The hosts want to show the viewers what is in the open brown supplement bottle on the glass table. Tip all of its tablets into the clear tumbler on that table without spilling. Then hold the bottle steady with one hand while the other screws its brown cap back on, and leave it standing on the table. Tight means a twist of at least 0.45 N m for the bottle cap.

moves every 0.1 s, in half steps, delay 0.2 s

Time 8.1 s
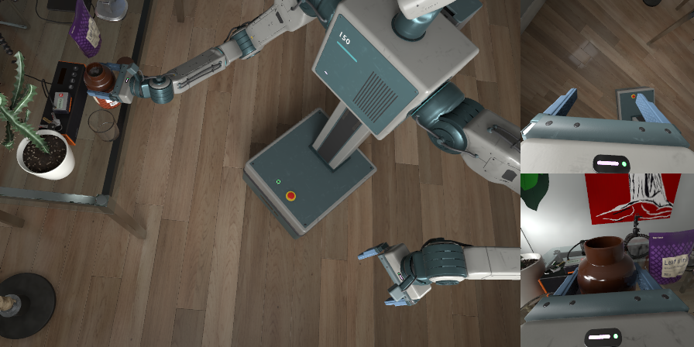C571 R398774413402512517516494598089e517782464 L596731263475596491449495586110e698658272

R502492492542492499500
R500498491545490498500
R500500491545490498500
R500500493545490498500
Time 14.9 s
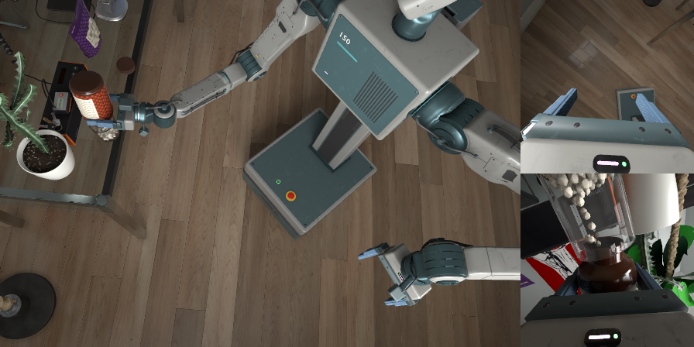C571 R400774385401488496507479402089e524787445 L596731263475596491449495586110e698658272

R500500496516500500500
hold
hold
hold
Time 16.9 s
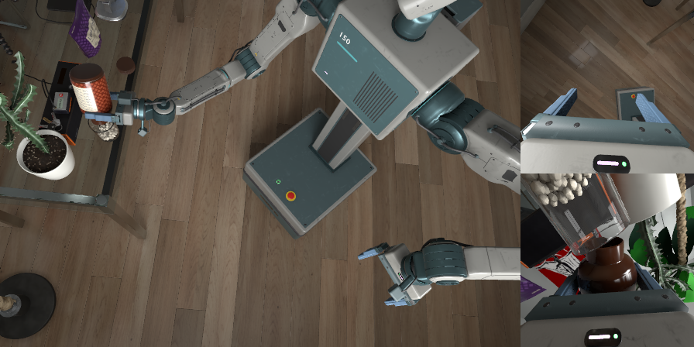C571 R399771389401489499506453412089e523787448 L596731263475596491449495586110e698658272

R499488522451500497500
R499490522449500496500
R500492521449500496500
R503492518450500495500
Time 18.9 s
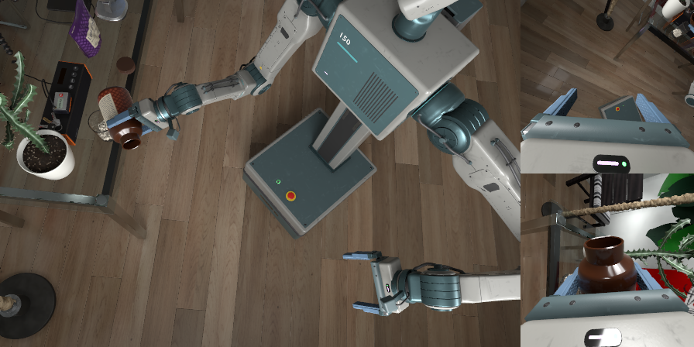C571 R429759361414539466461408493089e528789433 L580734262444582512478471593110e700703268

R557484429469480466500 L420514503509528540500
R555484428469480466500 L415516504508528539500
R552484429466482467500 L410520504509528537500
R552486429467482465500 L405522505507528536500
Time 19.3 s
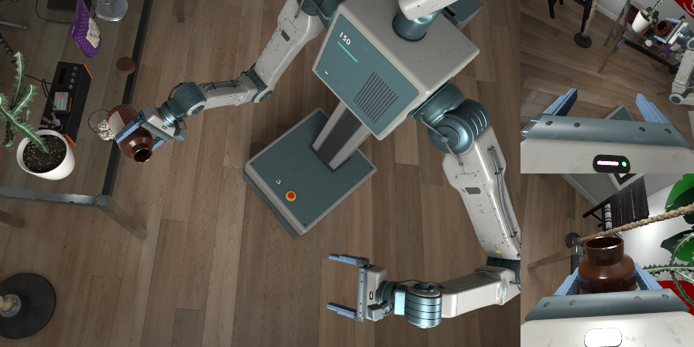C571 R438756349427547450444417503089e528788425 L568737261430567526500464593110e688732269

R552488429467482465500 L398526509507530536500
R550490429469480466500 L391530509505532535500
R550490429469480466500 L384534514505534535500
R549490431466480467500 L377538517505534535500
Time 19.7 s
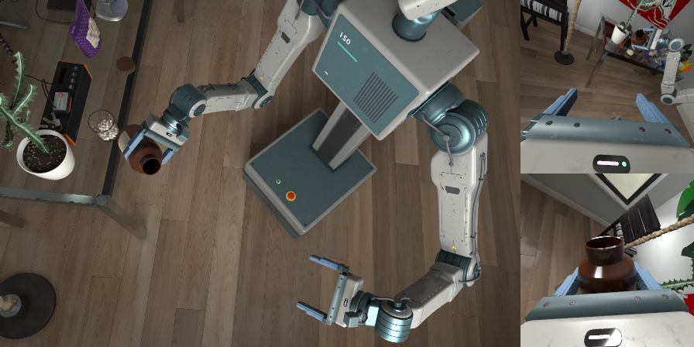C571 R447754337442549435429430511089e528787419 L553741262424550541523462590110e667756275

R550488429466480467500 L372540523502536536500
R549486431466480467500 L367542528501536535500
R549486431467480465500 L366542534498534536500
R549486431469482466500 L368542538496532535500
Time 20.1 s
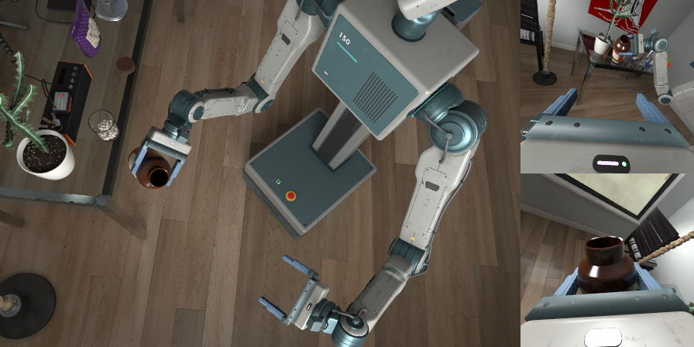C571 R454753325459545421416447514089e529786415 L533748264425533557547467582110e640770283

R550486432469482466500 L371542544495530534500
R550484432469482466500 L376540547495528534500
R550484432467480465500 L386536550493526533500
R549484434467480465500 L400532551492522530500
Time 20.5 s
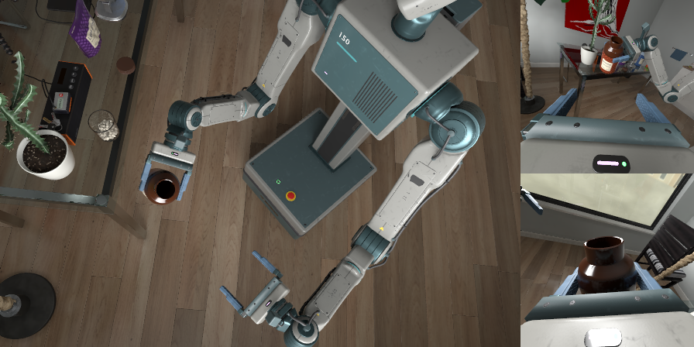C571 R463751312477535409406469512089e531785409 L509756270433519571569481570110e608771292

R547484434468482468500 L417526549492518526500
R546482436468482468500 L433520545495514520500
R541484445472484472500 L450514538496512516500
R534486457478488478500 L461510533497510514500
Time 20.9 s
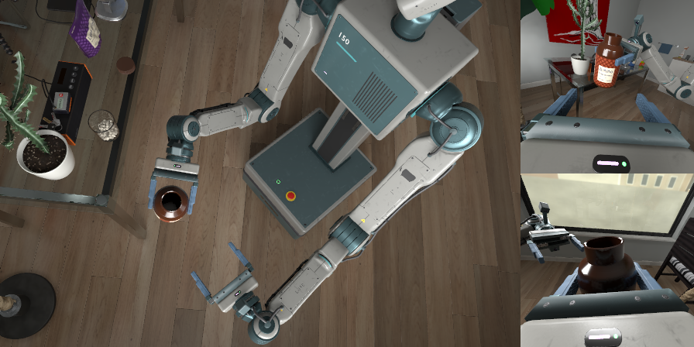C571 R471749301492521403401489505089e534784404 L494761277439511578578495562110e593767297

R522490473487492486500 L474506525
hold
R506496497498498496500
hold
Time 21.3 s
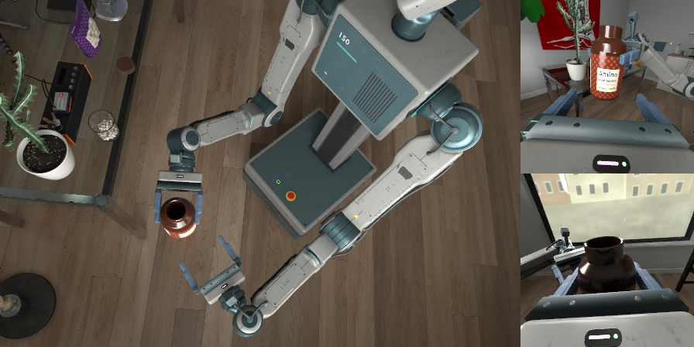C571 R475748295500512401400499500089e536784401 L489763282442509581581500558110e588765299

hold
hold
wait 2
L503494502
hold
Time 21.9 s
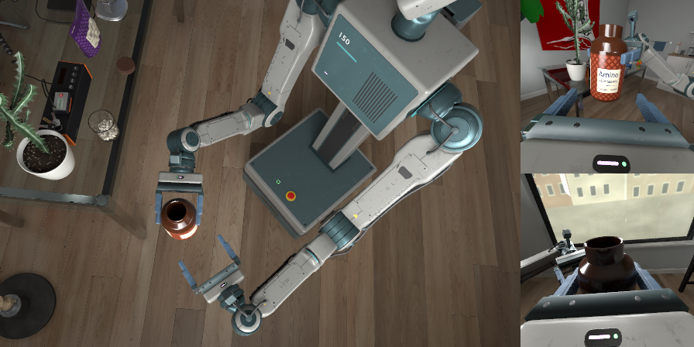C571 R475748295500512401400500500089e536784401 L489763282442509581581500559110e588765299

hold
hold
L490500517
L476502534
L459506560
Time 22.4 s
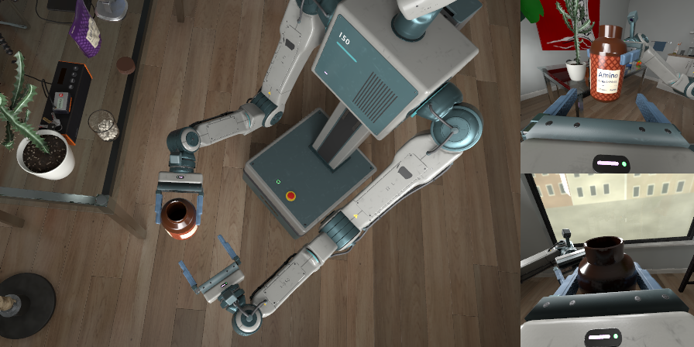C571 R475748295500512401400500500089e536784401 L489762282442509581581500559110e588765299

L446506578
L443506583
L445506579
L453506570
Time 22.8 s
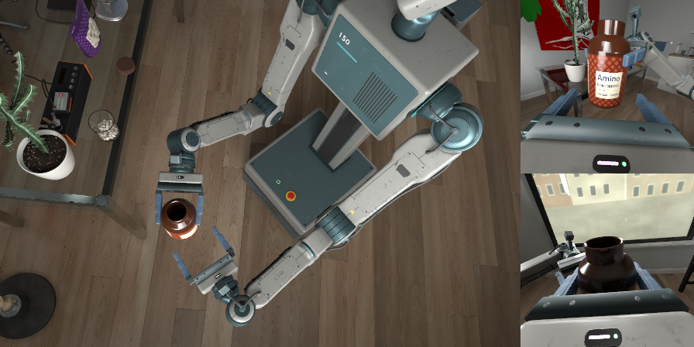C571 R475748295500512401400500500089e536784401 L484764289442509581581500558110e584766304

L459504560
L466502552
L471500543
L480500530
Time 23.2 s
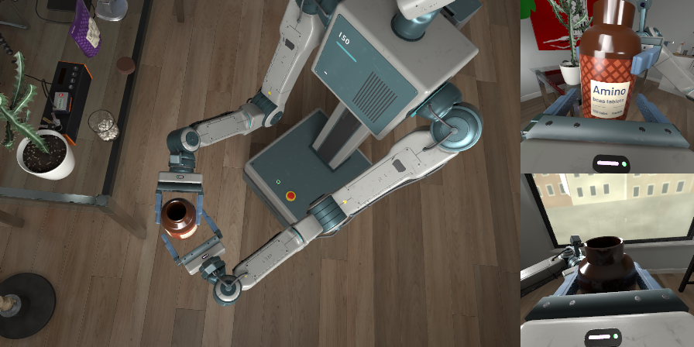C571 R475748295500512401400500500089e536784401 L475765301442509581581500558110e579767311

hold
hold
L502498501500500500460
L502498501500500500460
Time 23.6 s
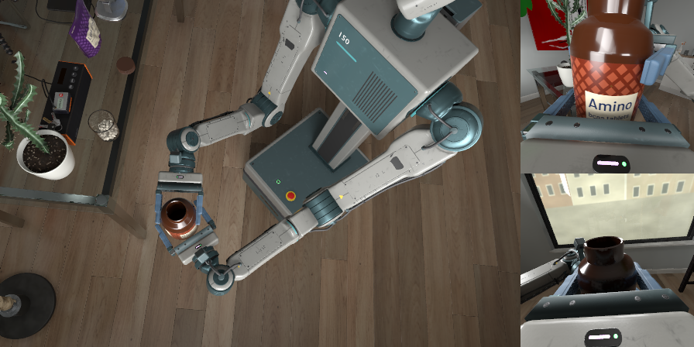C571 R475748295500512401400500500089e536784401 L471765306442509581581500558110e576766315

L502496501500500500460
hold
hold
L503498502500500500460
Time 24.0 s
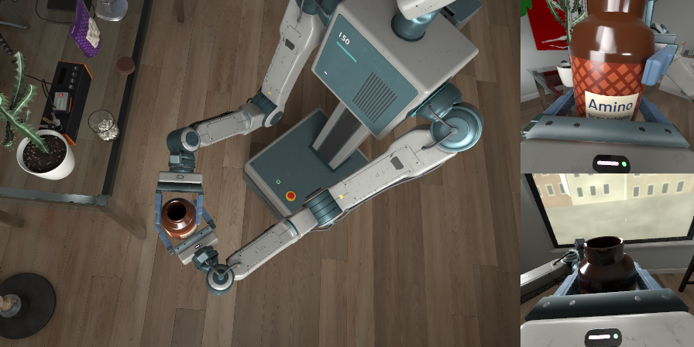C571 R475748295500512401400500500089e536784401 L471766306442509581581500558099e576766315

L503498502500500500490
L503498502500500500490
L503498502500500500490
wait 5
R500492500 L502492501
R500482500e496484500 L502482501e498482496
R500464500e497468501 L502464501e498466496
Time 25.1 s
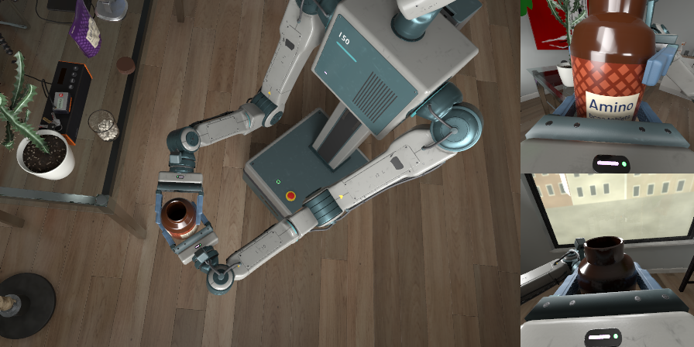C571 R475748295500512401400500500089e536784401 L471766306442509581581500559090e577766315

R502446501e497452498 L503446502e498450496
R502430501e495444497 L503430502e497442498
R502432501e495442497 L503432502e497442498
R502436501499500502500e497444498 L503436502e498442496
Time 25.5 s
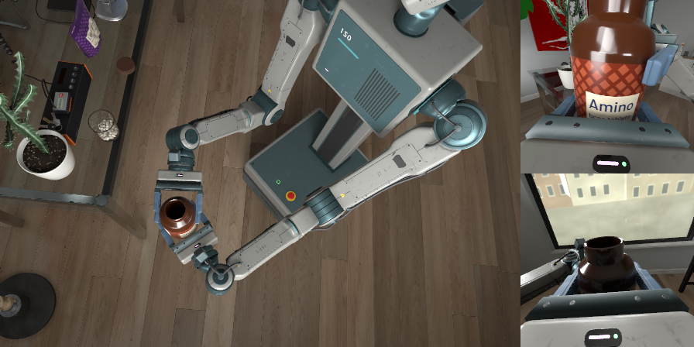C571 R475742295500512401400500500089e536780401 L471760306442509581581500559090e576763315

R502440501e498444499 L503442502e499442497
R502440501e497442501 L503442502e499442497
R502440501e497442501 L503440502e499440497
R502440501e497442501 L503440502e498440496
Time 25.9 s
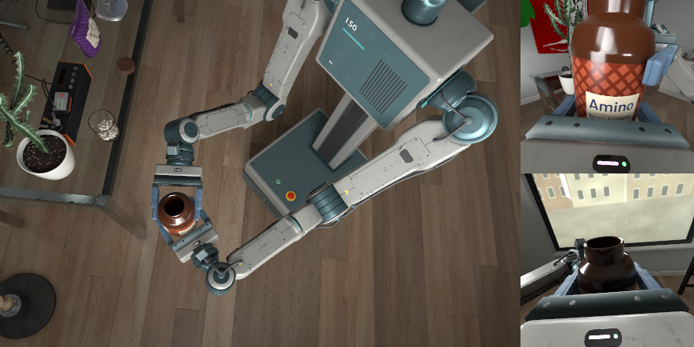C571 R475732295500512401400500500089e536771400 L471750306442509581581500559090e576754315

R502444501e499444502 L503446502e498440496
R500456500e500448504 L502458501e499444497
L502474501
hold
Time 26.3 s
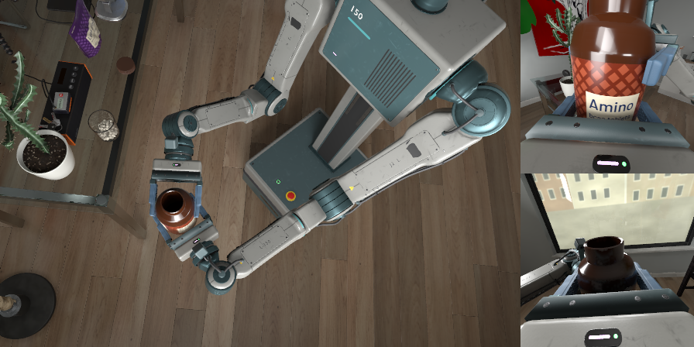C571 R475723295500512401400500500089e536762400 L471741306442509581581500559090e576745315

hold
hold
R502496501499500502521
hold
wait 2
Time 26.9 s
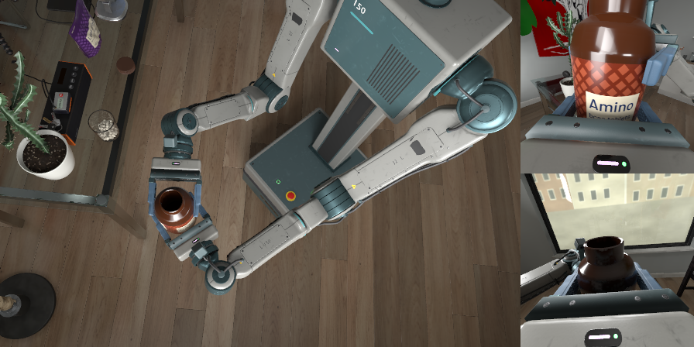C571 R475722295500512401400500500089e536758401 L471739306442509581581500559090e576740315

hold
hold
hold
R502494517
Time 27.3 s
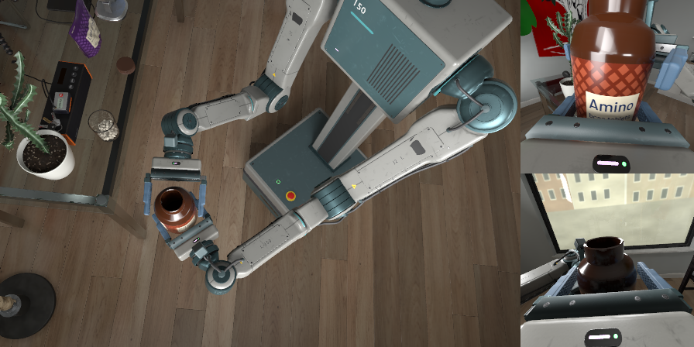C571 R475722295500512401400500500110e536758401 L471739306442509581581500559090e577740315

R503492539
R502488573
R502486602
R496490624503498502500 L502496504
R490502635509496505500
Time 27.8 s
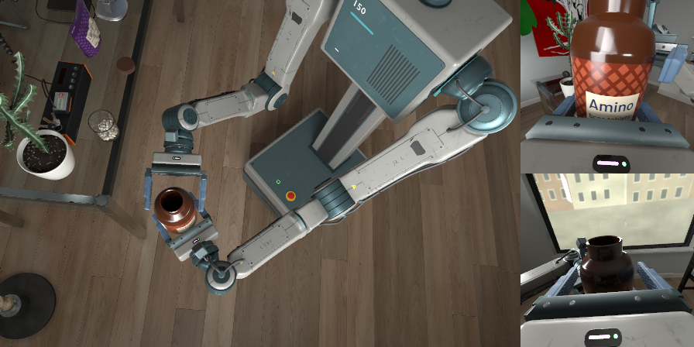C571 R475721300500512401400500500110e535759405 L471739306442509581581500559090e576740315

R480520636516494509500 L505512503497500498500
R467540631523490516500 L509536500491500495500
R458554626530488520500 L514568496484498491500
R453560623534486522500 L519592495479498488500
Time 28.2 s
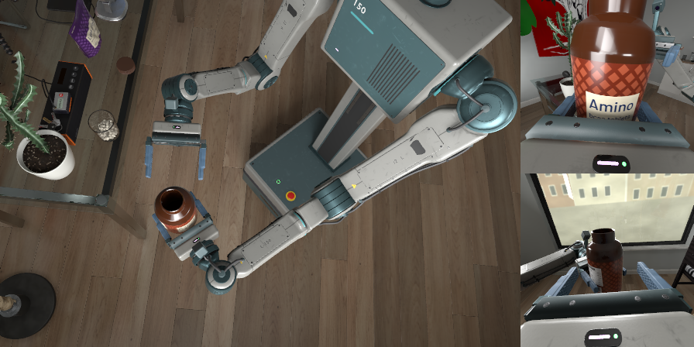C571 R473721320501516401400497499110e528762426 L471740306442509581581500559090e577740315

R452564625536486521500 L523610492476498486500
R452564625538488522476 L526618494475498483500
R452564625538488522500 L527620493475496483500
R450562624537488524500 L527620493473496482500
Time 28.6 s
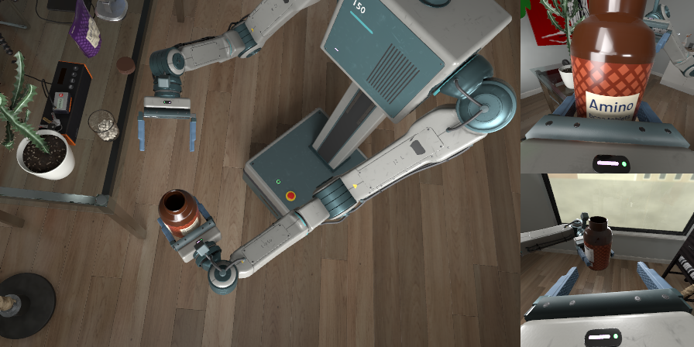C571 R466731340505533406401487491110e515757451 L473753306442520579581501559090e579742316

R449564625536486521500 L527620493472496484500
R449564625536486521500 L527620493472498484500
R449564625536486521500 L526620492472498484500
R449562625537486524500 L527620490473498482500
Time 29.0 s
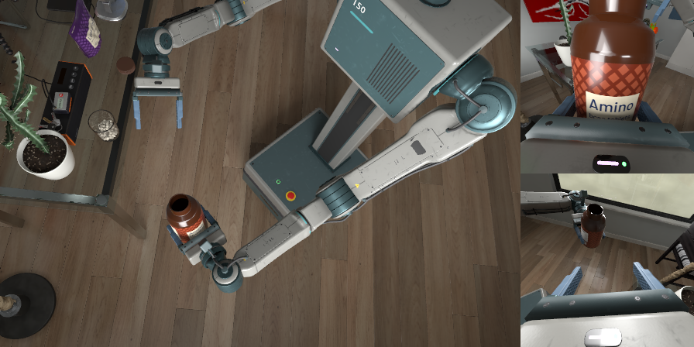C571 R457742360506552415404478480086e507747472 L477772304443537574580502560090e582745317

R448562627538488522500 L528620491473498482500
R448562627538488522500 L528620491473496482500
R448562627538488522500 L528618491472496484500
R447562629536486521500 L527618493472496484500
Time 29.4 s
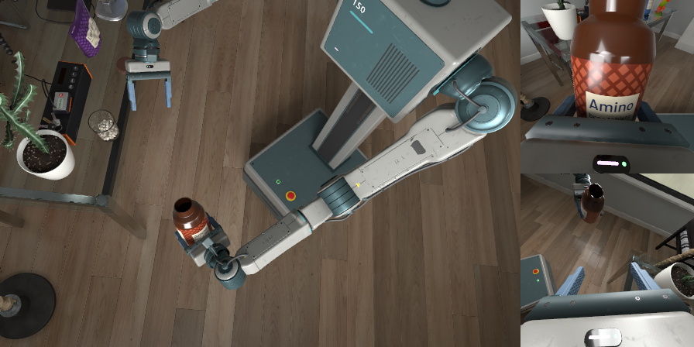C571 R449752380505569428409472468086e502735488 L481792303446552567579504561090e583746318

R447560629535486523500 L526606492476498486500
R447560629535486523500 L523588492479498488500
R447560629537488524500 L516560493484498491500
R447558629538488522500 L511532497
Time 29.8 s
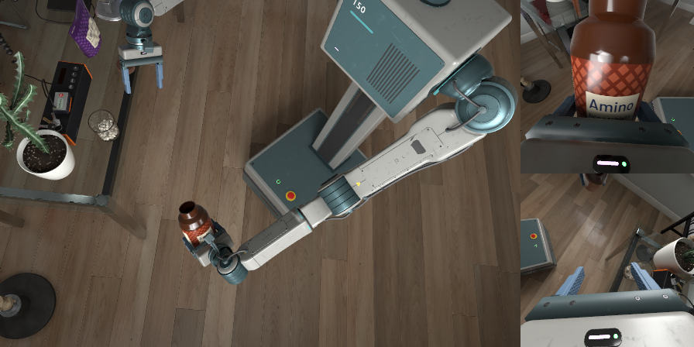C571 R440763401500582443416470456086e501725499 L485812302451566557579506562090e583747319

R447558629538488522500
R445560628539486520500 L504502500
R442566619539484516500
R437574611542482508500
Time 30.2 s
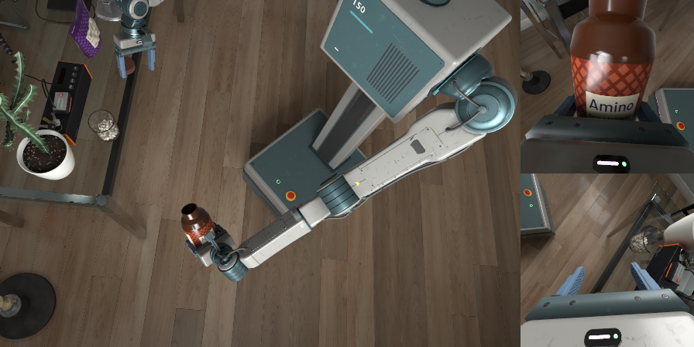C571 R431773421493592461423470444086e500717505 L487820301453571552578507562090e583746319

R435578594542482499500
R437580574542482492500
R449572549537486487500
R461558528530488485500
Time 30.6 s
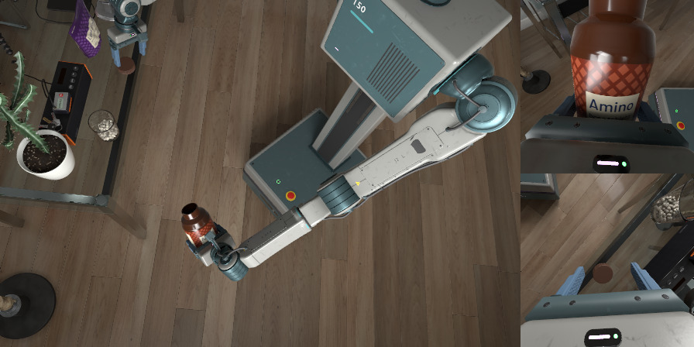C571 R420785440490598481431479431086e500722501 L487820301453571552578507562090e583746319

R477538512520492489500
hold
hold
hold
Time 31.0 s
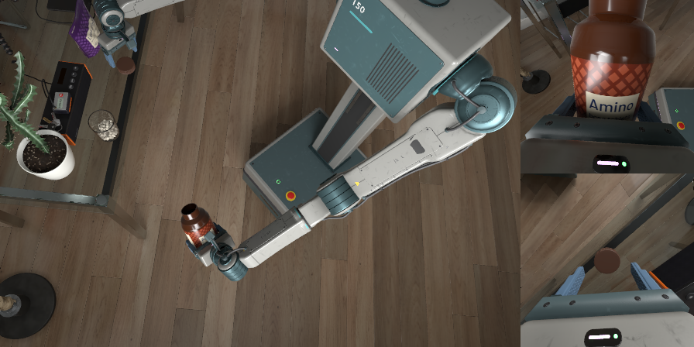C571 R412796447499600498435498424086e496732483 L486820301453571552578507562090e583747319

hold
hold
hold
hold
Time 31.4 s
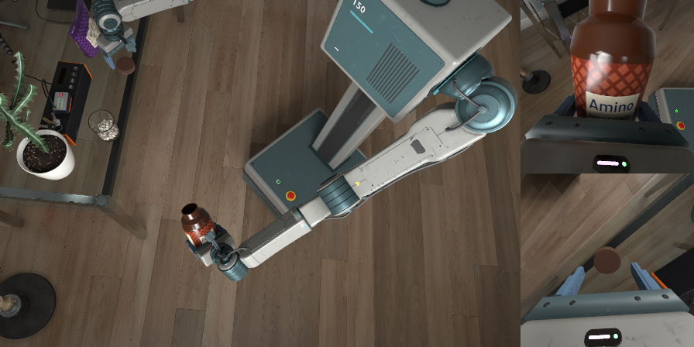C571 R412796447500600500436499423086e495733483 L487820301453571552578507562090e583747319

R504494498 L503496499
R505494496
hold
hold
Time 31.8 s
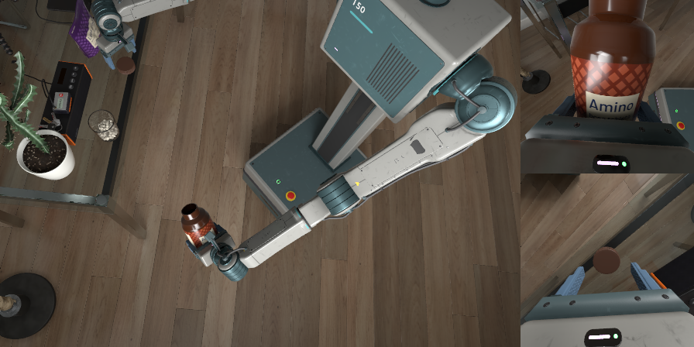C571 R412796446499600500436499423086e495733483 L487820301453571552578507562090e583746319

hold
R503512502
R502530504501500498500 L503496499
R502546504
R502550504
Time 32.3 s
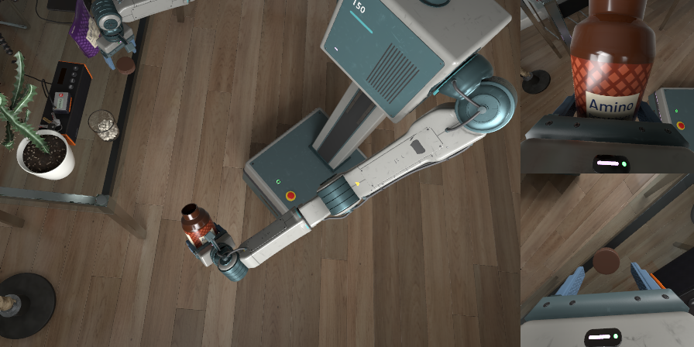C571 R412797446499600500436499423086e496734482 L487820301453571552578507562090e583746319

R503548502
R504542500
R504526500
hold
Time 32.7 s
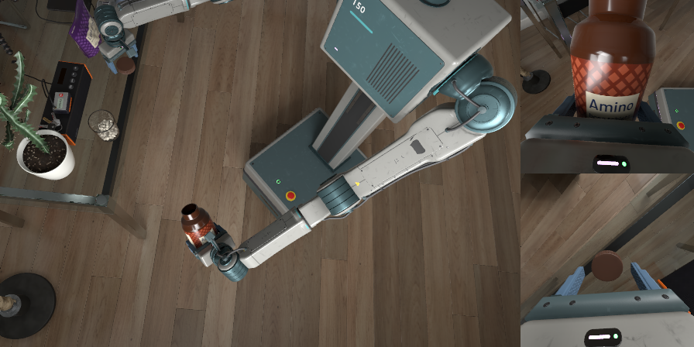C571 R412805447501600500436500423086e496736478 L487820301453571552578507562090e583746319

hold
R503498499500500500460
R502496501500500500460
R502496501500500500460
